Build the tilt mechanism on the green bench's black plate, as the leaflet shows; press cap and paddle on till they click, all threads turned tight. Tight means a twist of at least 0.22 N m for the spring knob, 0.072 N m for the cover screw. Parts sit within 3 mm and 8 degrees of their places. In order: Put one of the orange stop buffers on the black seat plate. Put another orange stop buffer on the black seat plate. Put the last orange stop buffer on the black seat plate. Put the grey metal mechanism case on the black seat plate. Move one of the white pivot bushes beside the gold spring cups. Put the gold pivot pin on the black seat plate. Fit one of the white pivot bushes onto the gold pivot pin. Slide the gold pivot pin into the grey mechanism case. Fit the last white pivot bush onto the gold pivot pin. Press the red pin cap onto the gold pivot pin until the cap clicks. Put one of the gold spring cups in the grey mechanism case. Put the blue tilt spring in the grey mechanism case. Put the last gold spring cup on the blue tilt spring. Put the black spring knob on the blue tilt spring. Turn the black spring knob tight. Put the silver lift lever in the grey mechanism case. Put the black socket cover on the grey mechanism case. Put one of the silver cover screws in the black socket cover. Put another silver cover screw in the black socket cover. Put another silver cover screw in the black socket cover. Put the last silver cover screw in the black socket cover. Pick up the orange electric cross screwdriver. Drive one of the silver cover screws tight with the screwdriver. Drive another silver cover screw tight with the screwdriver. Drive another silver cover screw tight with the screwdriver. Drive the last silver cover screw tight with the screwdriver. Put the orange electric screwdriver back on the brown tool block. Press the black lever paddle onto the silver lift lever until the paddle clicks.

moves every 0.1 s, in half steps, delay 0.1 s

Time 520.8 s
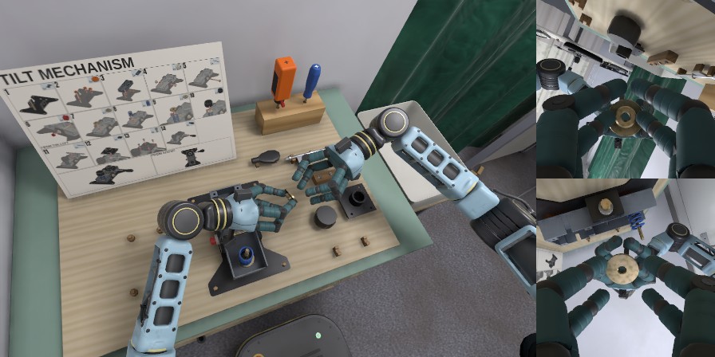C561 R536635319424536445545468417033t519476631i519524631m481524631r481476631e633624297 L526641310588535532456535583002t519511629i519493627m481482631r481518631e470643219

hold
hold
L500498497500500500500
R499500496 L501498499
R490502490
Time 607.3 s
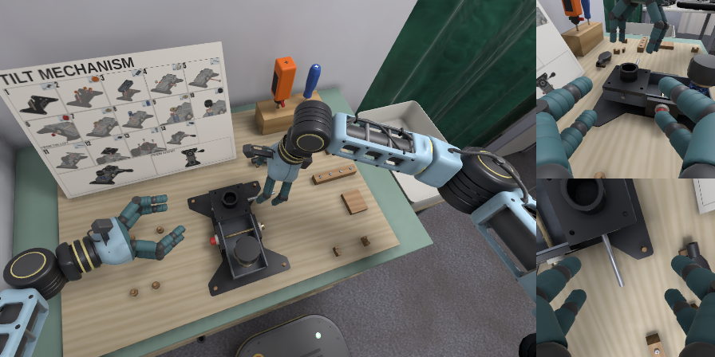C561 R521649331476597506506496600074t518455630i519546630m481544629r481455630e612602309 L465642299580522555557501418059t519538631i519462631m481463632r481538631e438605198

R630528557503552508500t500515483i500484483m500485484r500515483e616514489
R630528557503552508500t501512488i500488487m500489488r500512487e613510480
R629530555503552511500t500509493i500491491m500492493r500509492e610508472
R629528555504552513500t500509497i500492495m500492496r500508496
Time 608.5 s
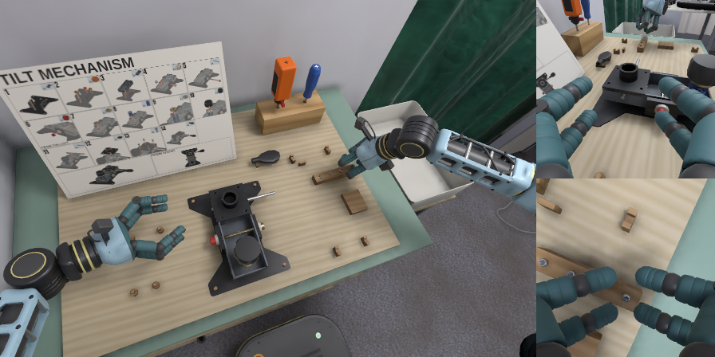C561 R572660355471591529572500570014t518486609i519515609m481515609r481485609e653605297 L465642299580522555557501418059t519538631i519462631m481463632r481538631e438605198

hold
hold
hold
R499498499
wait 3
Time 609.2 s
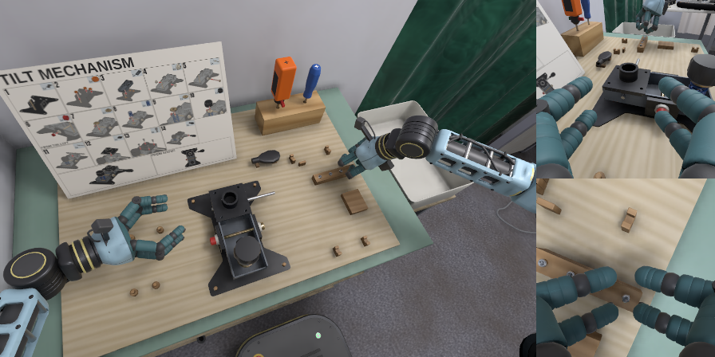C561 R572660355472591529572500570013t518486609i519515609m481514609r481486609e652605297 L465642299580522555557501418059t519538631i519462631m481463632r481538631e438605198

R500516500
R499532501
R499530501
hold
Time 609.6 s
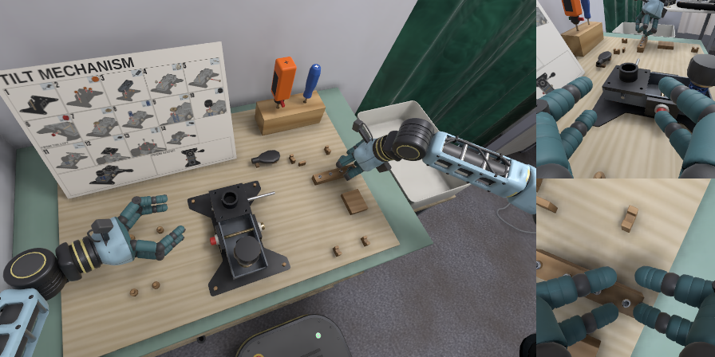C561 R572664355472591529572500570013t518486609i519515609m481514609r481486609e651606297 L465642299580522555557501418059t519538631i519462631m481463632r481538631e438605198

hold
hold
Rt500505500i500495500m500495500r500505500
hold
Rt500505500i500495500m500495500r500505500
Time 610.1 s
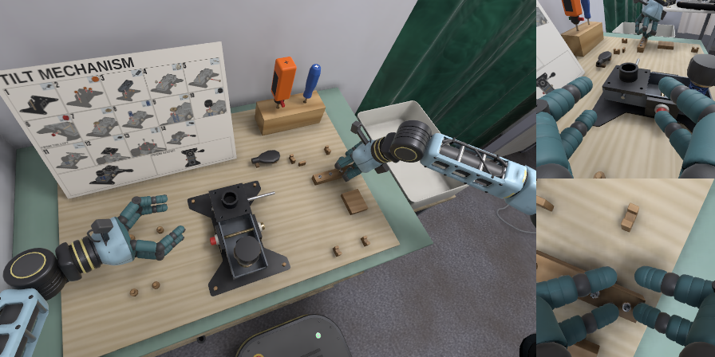C561 R572665355472591529572500570009t518488609i519513609m481512609r481488609e651606297 L465642299580522555557501418059t519538631i519462631m481463632r481538631e438605198

R501500499t500505500i500495500m500495500r500505500
Rt500505500i500495500m500495500r500505500
Rt500504500i500495500m500500501r500505500
R501498499t500500499i500499499m500499499r500501499
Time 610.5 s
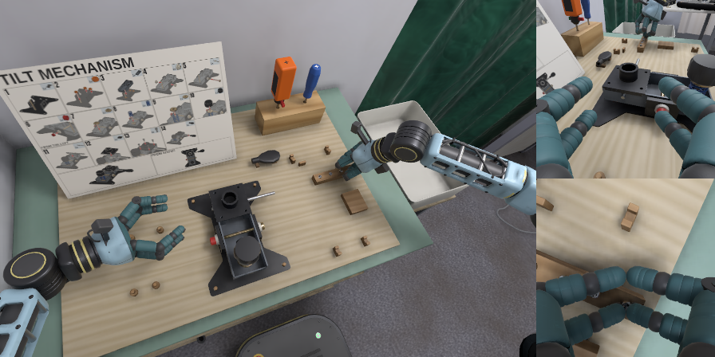C561 R572664355472591529572500570000t519494609i519508609m481508609r481492609e651606297 L465642299580522555557501418059t519538631i519462631m481463632r481538631e438605198

R501492499i500499498m500498498r500501498
R501484499r500501498
R501478499t500502499i500498498m500496498r500503498
R501478499t500503499i500496498m500495498r500504498
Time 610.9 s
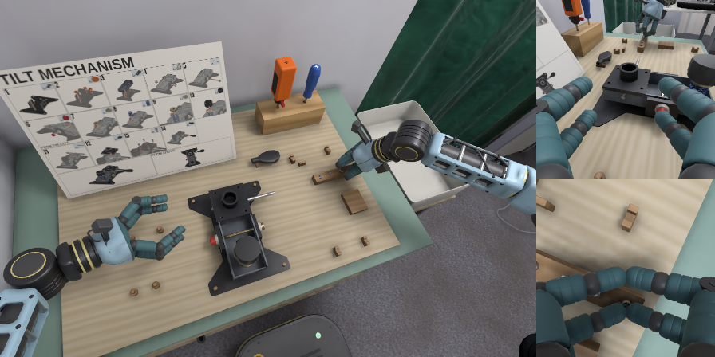C561 R572663355472591529572500570000t518493608i519507609m481508609r481493609e652606297 L465642300580522555557501418059t519538631i519462631m481463632r481538631e438605198

R501480499t500502500i500498499m500497499r500503499
R501484499m500497498
Rt500501499r500503498
R501494499
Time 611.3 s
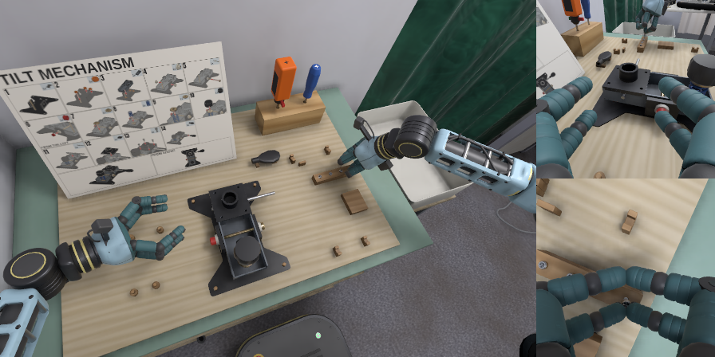C561 R572660355472591529572500570000t519494609i519507609m481508610r481492610e652605297 L465642299580522555557501418059t519538631i519462631m481463632r481538631e438605198

hold
hold
hold
R492474497e494486508
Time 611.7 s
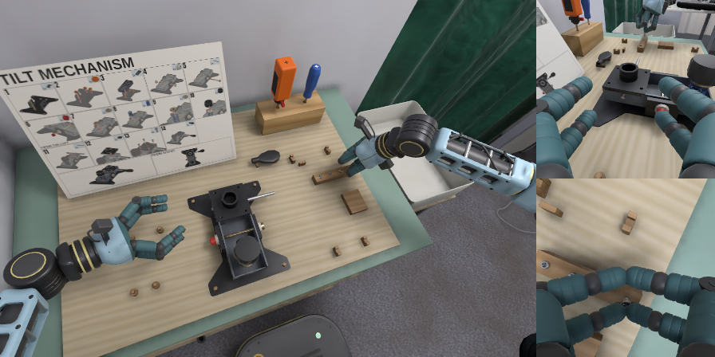C561 R572659355472591529572500570000t519494609i519507609m481508609r481492609e652605297 L465642299580522555557501418059t519538631i519462631m481463632r481538631e438605198

R475452491
R436452479501496501500
R398468466500494503500
R370482457500492503500i500499499
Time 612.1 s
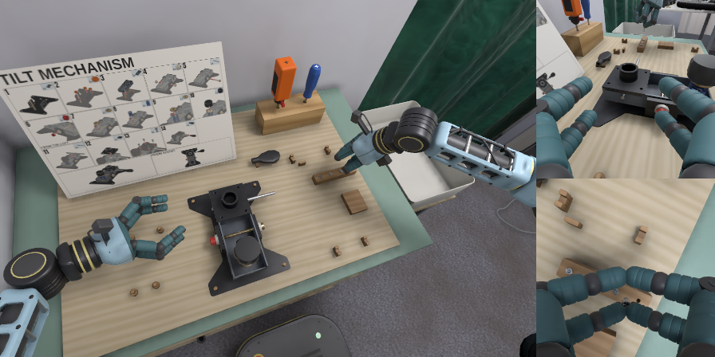C561 R562653352470591529570500571000t519494609i519507609m481508609r481492609e647604301 L465642299580522555557501418059t519538631i519462631m481463632r481538631e438605198

R361486455501492501500
R359486452503492503500e392508534
R359486452503492503500
R360484453503492503500
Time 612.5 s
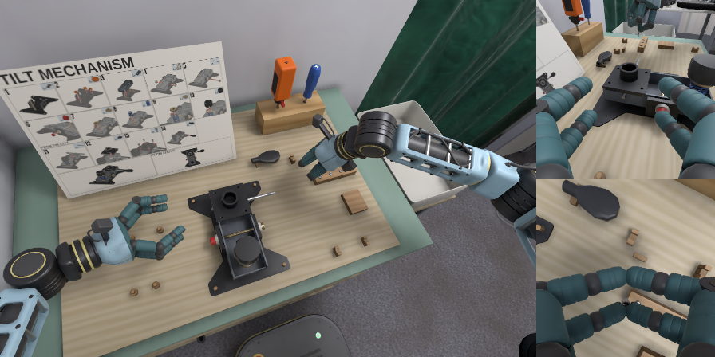C561 R537650344469591528567500574000t519494608i519507609m481508609r481492609e628606307 L465642300580522555557501418059t519538631i519462631m481463632r481538631e438605198

R360486453501492504500
R360486453501492504500
R360486453501492504500e373488494
R360486453503492503500
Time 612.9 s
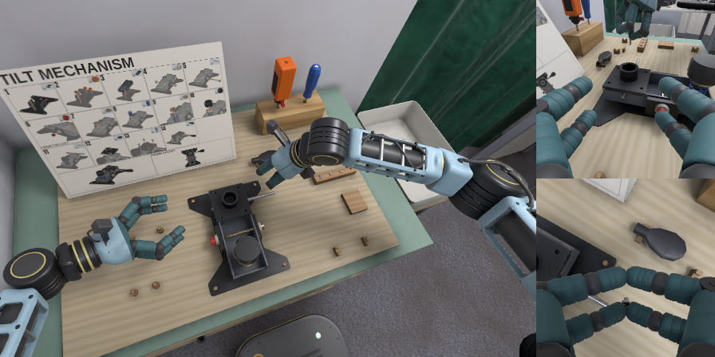C561 R512648336466590527563501577000t519494608i519507609m481508609r481492609e606606308 L465642299580522555557501418059t519538631i519462631m481463632r481538631e438605198

R361484455504492504500
R364488455504492504500
R376492457501492504500
R412516469
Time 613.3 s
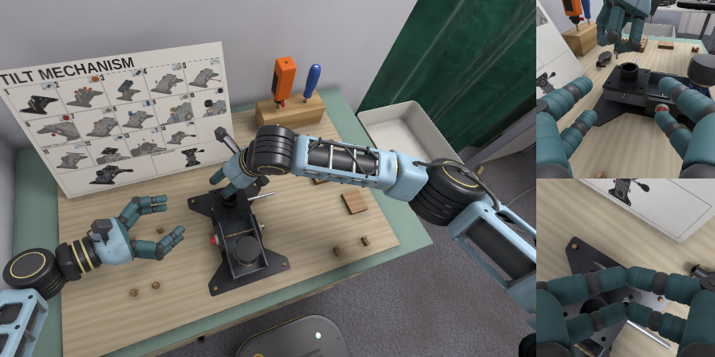C561 R485646327464589526559500581000t519494608i519507609m481508609r481492609e583603301 L465642299580522555557501418059t519538631i519462631m481463632r481538631e438605198

R451534482
R483534494503498503500
R499520499
hold
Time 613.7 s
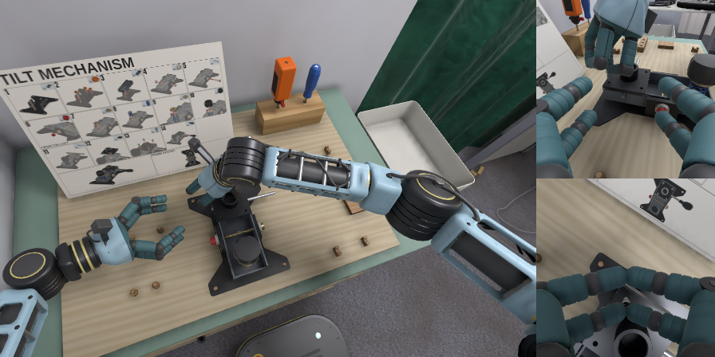C561 R481651326463589526558500581000t519494608i519507609m481508609r481492609e577604297 L465642300580522555557501418059t519538631i519462631m481463632r481538631e438605198

hold
hold
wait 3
R506498500
hold
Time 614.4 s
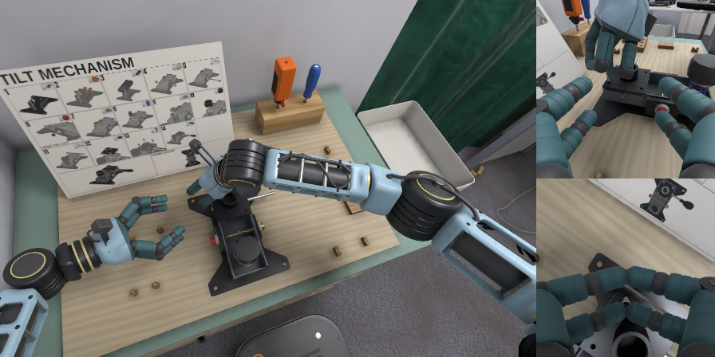C561 R481652326462589527558500581000t519494608i519507609m481508609r481492609e578604297 L465642299580522555557501418059t519538631i519462631m481463632r481538631e438605198

hold
hold
hold
R501500499496500496500
R500502497493500493500
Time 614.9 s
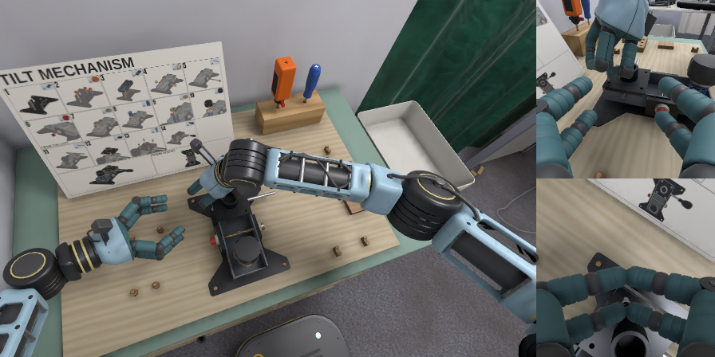C561 R481652326463589526558500581000t519494608i519507609m481508609r481492609e577604297 L465642299580522555557501418059t519538631i519462631m481463632r481538631e438605198

R499502499490502490500
R499502499492500492500
R501500499493500493500
R503500497
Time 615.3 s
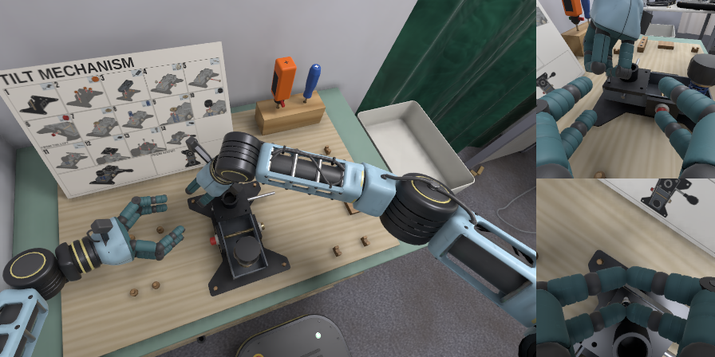C561 R481652326468592521558501581000t519494608i519507609m481508609r481492609e573602294 L465642299580522555557501418059t519538631i519462631m481463632r481538631e438605198

hold
hold
R504502499
R504506499
R504508499
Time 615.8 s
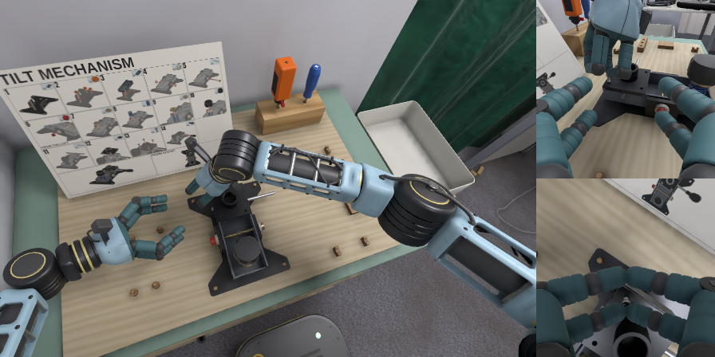C561 R481653326469593521558502581000t519494608i519507609m481508609r481492609e573602294 L465642299580522555557501418059t519538631i519462631m481463632r481538631e438605198

R504510499
R504510499
R504510499
hold
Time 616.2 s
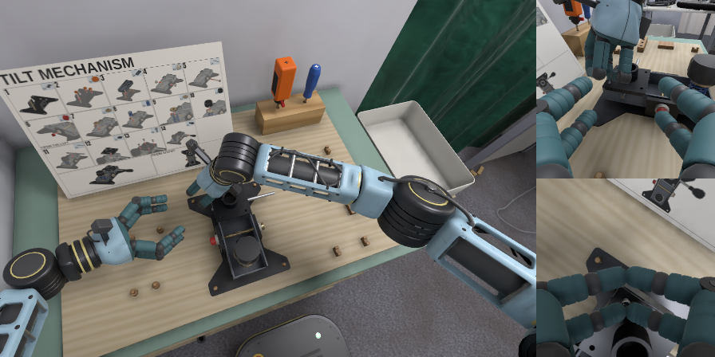C561 R481655326469593521558502581000t519494608i519507609m481508609r481492609e573603294 L465642299580522555557501418059t519538631i519462631m481463632r481538631e438605198

hold
hold
R503498497
Rt500498500i500500499m500499498r500501498
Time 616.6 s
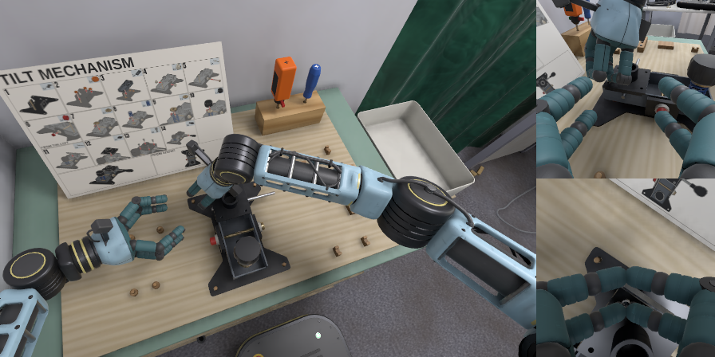C561 R481656326469593521558502581000t519494608i519507609m481508609r481492609e573604294 L465642299580522555557501418059t519538631i519462631m481463632r481538631e438605198

Rt500494500i500504500m500503499r500497499
Rt500493501i500506501m500506500r500494500
Rt500494501i500506501
hold
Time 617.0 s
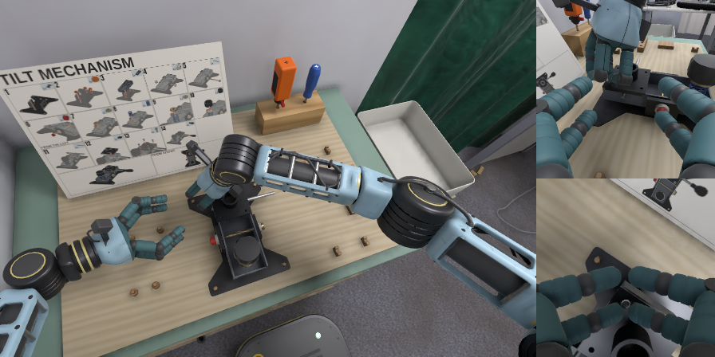C561 R481656326469593521558502581009t519487609i519512609m481512609r481488609e573604294 L465642299580522555557501418059t519538631i519462631m481463632r481538631e438605198

Ri500502500m500502500r500498500
hold
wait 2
R504472499e499484504
R507448499i500501500m500501500r500499500e503472511
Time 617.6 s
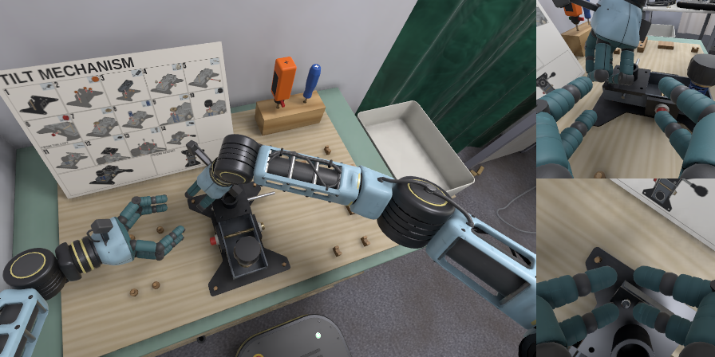C561 R481655326469593521558502581012t519486609i519514609m481514609r481486609e573603294 L465642299580522555557501418059t519538631i519462631m481463632r481538631e438605198

R523432503500502500500
R545438511499504499500
R583468524497506497500
R615500535496506493500
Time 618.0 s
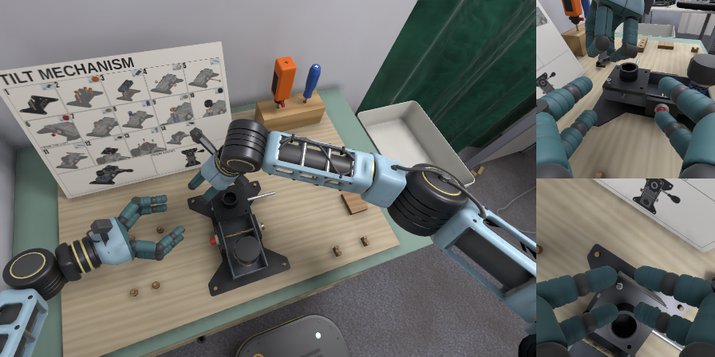C561 R488645328470593521560501580013t519486609i519515609m481515609r481485609e580600300 L465642299580522555557501418059t519538631i519462631m481463632r481538631e438605198

R636522540496508493500
R643530541494508492500e616522537
R643532541493508493500
R643534541493508493500
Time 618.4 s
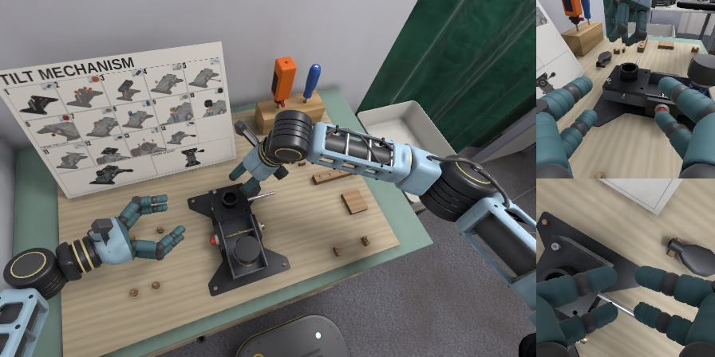C561 R511649335474594520563501577013t519486609i519515609m481515609r481485609e600604307 L465642299580522555557501418059t519538631i519462631m481463632r481538631e438605198

R643532541494508492500
R643534541494508492500
R643532541494508492500e603504496
R643534541494510492500e602500489
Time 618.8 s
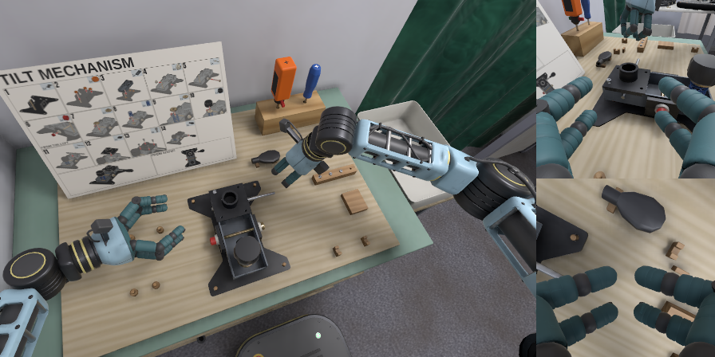C561 R536655343479596518567501574013t519486609i519515609m481515609r481485609e620607308 L465642299580522555557501418059t519538631i519462631m481463632r481538631e438605198

R640532541494510492500e592498485
R633530537494508492500e582498480
R612524533496506493500
R586518524497504494500
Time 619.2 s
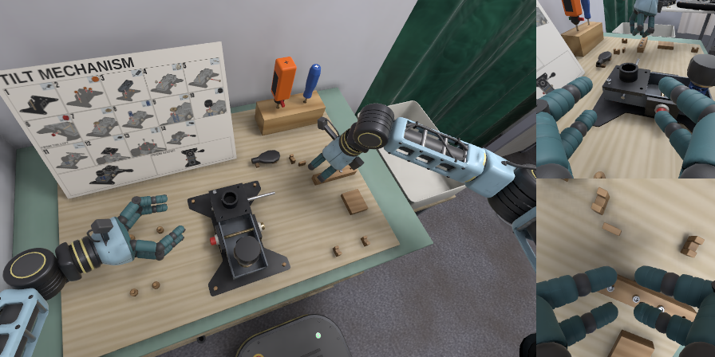C561 R559660350484597516571500571013t519486609i519515609m481515609r481485609e635606305 L465642299580522555557501418059t519538631i519462631m481463632r481538631e438605198

R551510514
R524504504499502499500
hold
hold
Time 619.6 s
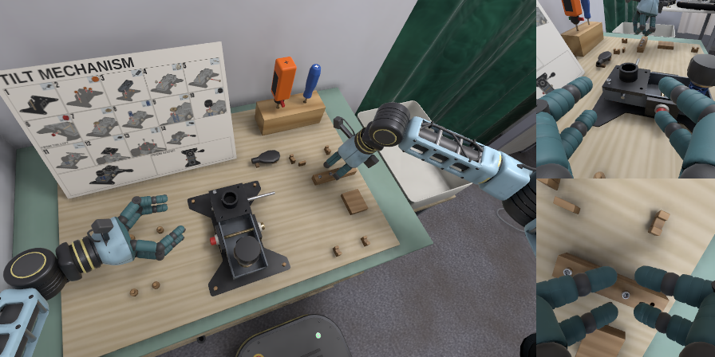C561 R565661352485598515572500570013t519486609i519515609m481515609r481485609e639606304 L465642299580522555557501418059t519538631i519462631m481463632r481538631e438605198

hold
hold
hold
R499500499
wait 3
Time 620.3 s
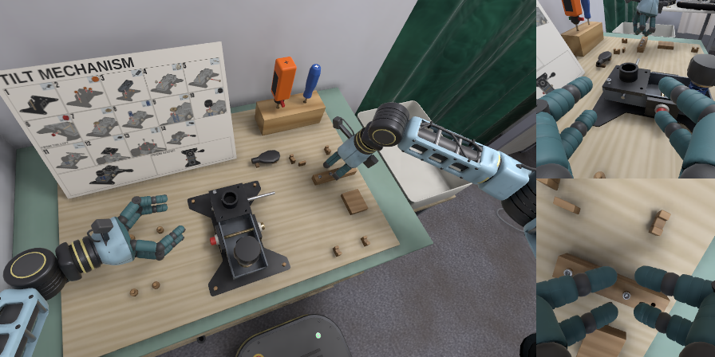C561 R565662352485598515572500570013t519486609i519515609m481515609r481485609e639606304 L465642299580522555557501418059t519538631i519462631m481463632r481538631e438605198

R500516500
R499530501
R499528501
R501516501
hold
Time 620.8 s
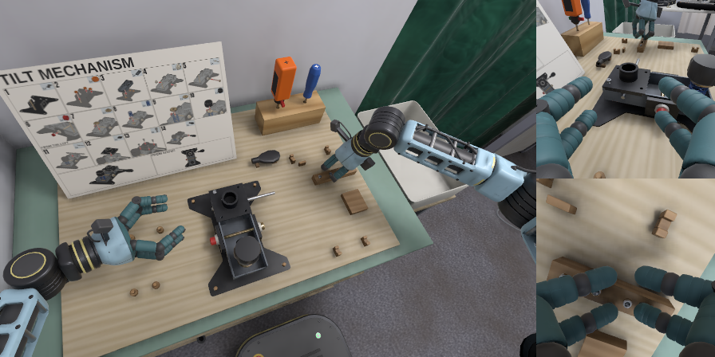C561 R564666352485598515572500570013t519486609i519515609m481515609r481485609e638608304 L465642300580522555557501418059t519538631i519462631m481463632r481538631e438605198

hold
Rt500505500i500495500m500495500r500505500
hold
Rt500505499i500495499m500495500r500505500
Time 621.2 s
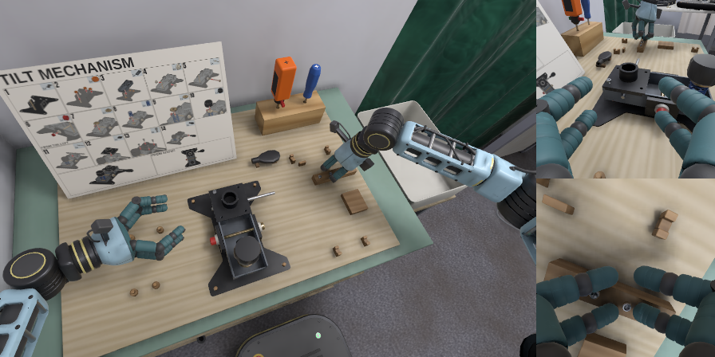C561 R564666352485598515572500570006t519489610i519512610m481512609r481488609e638608304 L465642299580522555557501418059t519538631i519462631m481463632r481538631e438605198

Rt500505499i500495499m500495500r500505500
Rt500505500i500495500m500495500r500505500
Ri500495500m500500501r500500501
R501498499t500500499i500499499m500499499r500501499
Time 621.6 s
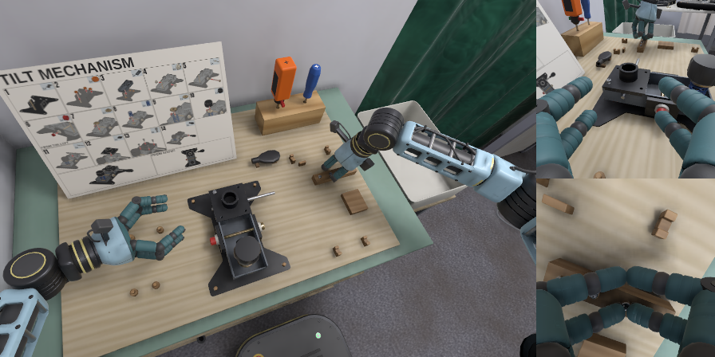C561 R564666352485598515572500570000t519494610i519507610m481508609r481492609e638608304 L465642299580522555557501418059t519538631i519462631m481463632r481538631e438605198

R501494499i500499498m500499499r500501499
R501486499t500502499i500497498m500497499r500503499
R501480499t500503499
R501478499r500503499
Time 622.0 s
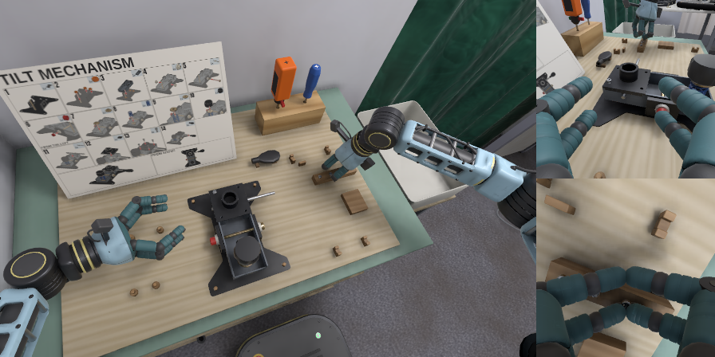C561 R564664352485598515572500570000t519494609i519507609m481508609r481492609e638608304 L465642300580522555557501418059t519538631i519462631m481463632r481538631e438605198

R501478499m500497498
R501480499
R501486499
hold
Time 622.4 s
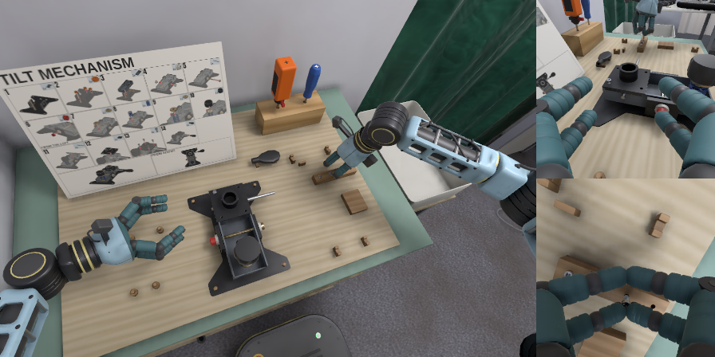C561 R564661352485598515572500570000t519495609i519507609m481508609r481492609e638606304 L465642299580522555557501418059t519538631i519462631m481463632r481538631e438605198

R501498499
Rt500501499i500498498
hold
R501494499
R501468499t500501499
R494442497500502500500
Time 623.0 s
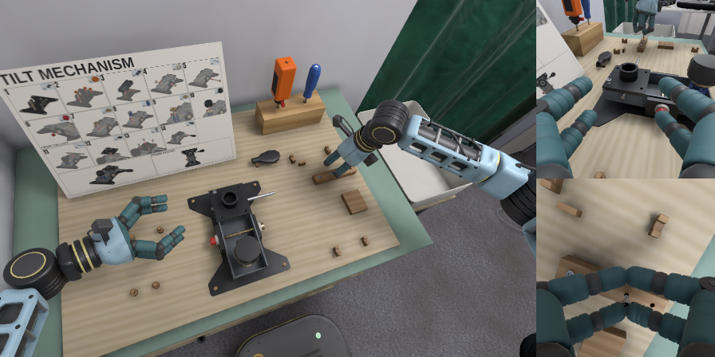C561 R564659352485598515572500570000t519494609i519507609m481508609r481492609e638606304 L465642300580522555557501418059t519538631i519462631m481463632r481538631e438605198

R460434486501510499500e467476518
R421444474501520499500e435482525
R385470465501530499500i500499499e402494527
R367492460503536500500e383504521
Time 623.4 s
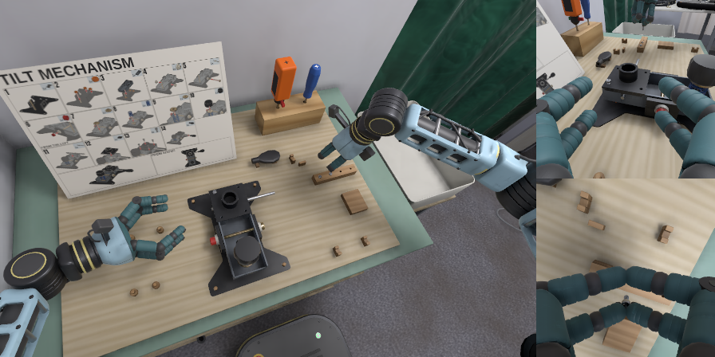C561 R553650349488598517578499562000t519494609i519507609m481508609r481492609e629603308 L465642299580522555557501418059t519538631i519462631m481463632r481538631e438605198

R359504457503538503500e368506513
R357508456503538503500t500500499e364506500
R357510456504538504500e359502489
R359510455506538503500e353500474
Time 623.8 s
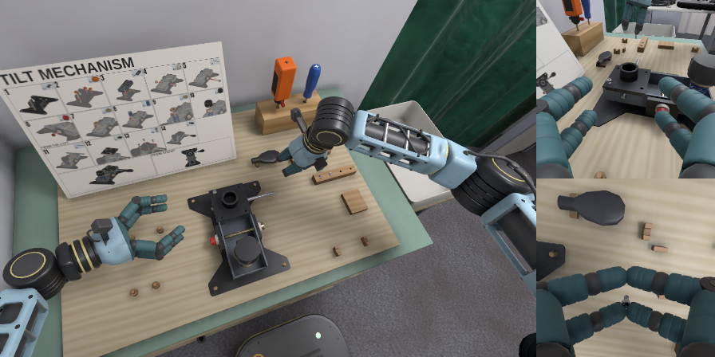C561 R528651342492597521591499542000t519494608i519507609m481508609r481492609e606604308 L465642299580522555557501418059t519538631i519462631m481463632r481538631e438605198

R361510455506536503500e354490462
R367508457506534503500t500501500i500498499
R388506465507530504500
R417504473507524504500
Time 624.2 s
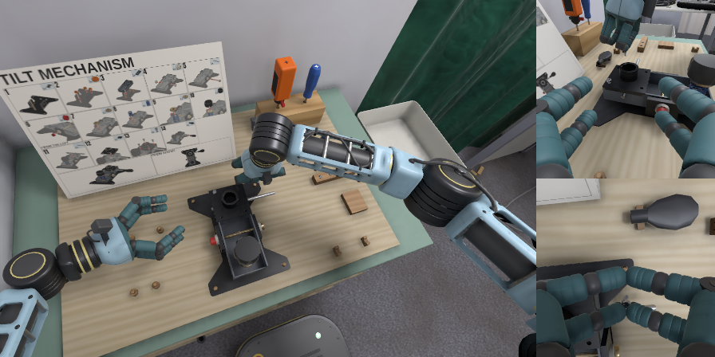C561 R504653334496597525598498522000t519494609i519507609m481508609r481492609e581602300 L465642299580522555557501418059t519538631i519462631m481463632r481538631e438605198

R452502483504514504500
hold
hold
Rt500502499
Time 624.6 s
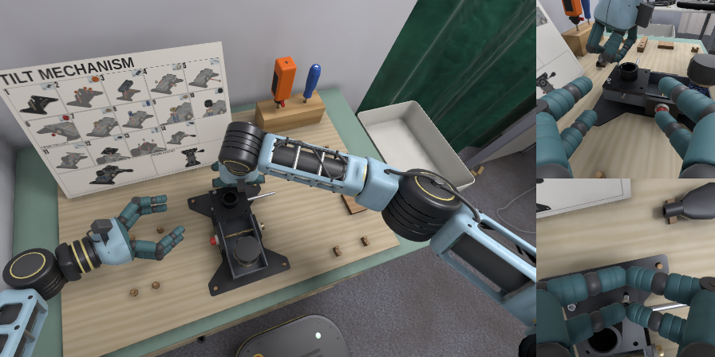C561 R498653332496596526599500516000t519494609i519507609m481508609r481492609e574600296 L465642299580522555557501418059t519538631i519462631m481463632r481538631e438605198

hold
hold
R501504499
R503506500t500501499
R503510500
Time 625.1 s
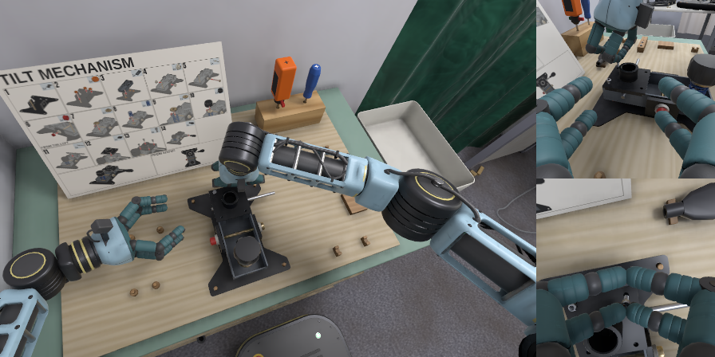C561 R498654332496596527599500516000t519494609i519507609m481508609r481492609e574601296 L465642299580522555557501418059t519538631i519462631m481463632r481538631e438605198

R503510497
R503510497
R503510497
hold
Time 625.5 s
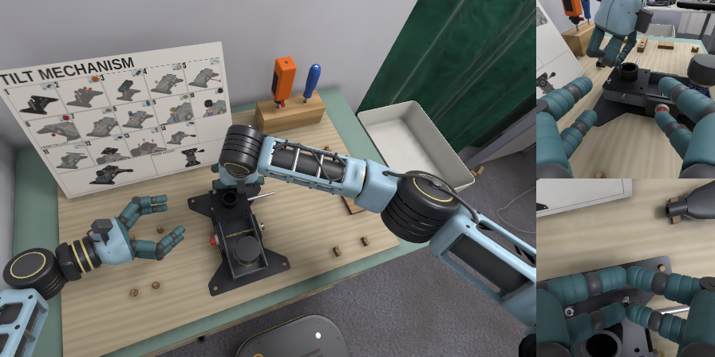C561 R498656332496596527599500516000t519494608i519507609m481508609r481492609e574602295 L465642299580522555557501418059t519538631i519462631m481463632r481538631e438605198

hold
hold
hold
hold
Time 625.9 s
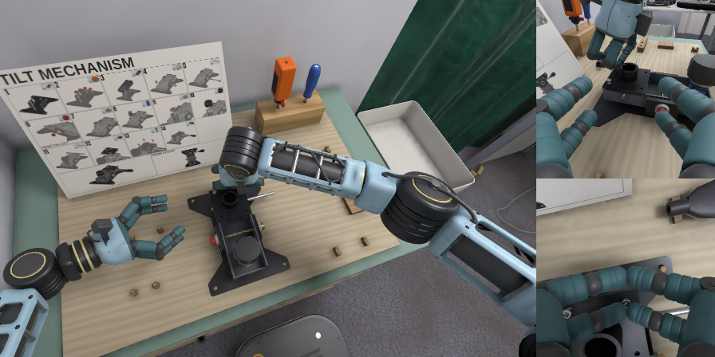C561 R498656332496596527599500516000t519494608i519507609m481508610r481493609e574602295 L465642299580522555557501418059t519538631i519462631m481463632r481538631e438605198

Ri500499499
R504498499t500500499
hold
hold
